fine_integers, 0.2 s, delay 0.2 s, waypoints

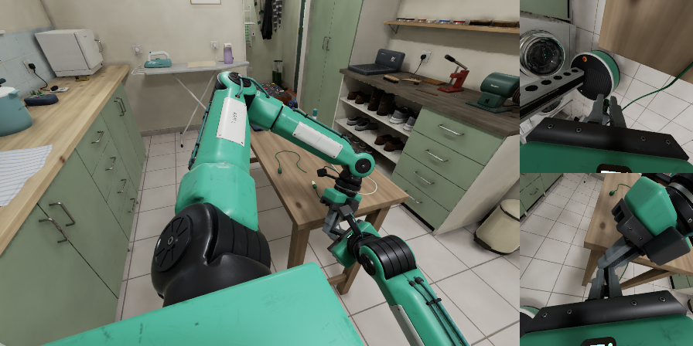R 400 400 52, 10 76 -64, 88 23 41, 9. L 402 428 43, -38 -26 -89, 91 7 -41, 12. Camera 81 87 566, 24 76 -60, 95 -30 0
40017,40018,5229,-13724,-21631,-10860,885,40187,42841,4263,-19419,-22081,6907,1183

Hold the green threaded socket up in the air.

40029,39993,5268,-13717,-21624,-10877,0,40320,43020,4475,-19424,-22081,6900,4254
